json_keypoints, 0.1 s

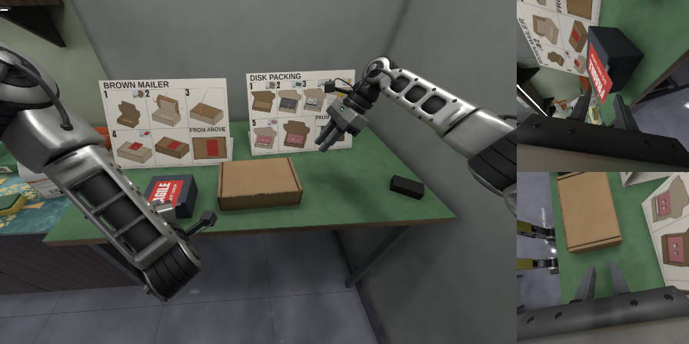R 576 -201 152, -3 47 -88, 100 8 1, 26. L 391 229 87, 75 53 -40, -47 -2 -88, 40. Base. Camera 123 -2 461, 74 -2 -68, -3 -100 0
{"right": {"points": [579.9, -256.7, 257.7, 552.7, -202.5, 151.7, 598.8, -198.6, 151.9]}, "left": {"points": [301.5, 165.0, 135.9, 377.0, 227.9, 60.8, 405.0, 229.1, 113.9]}, "base": [0.0, 0.0, 0.000]}

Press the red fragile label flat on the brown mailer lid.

{"right": {"points": [579.8, -256.7, 257.5, 552.6, -202.5, 151.4, 598.7, -198.7, 151.6]}, "left": {"points": [315.5, 166.8, 135.1, 391.0, 229.5, 59.8, 419.1, 230.7, 112.9]}, "base": [-0.1, 0.0, 0.000]}
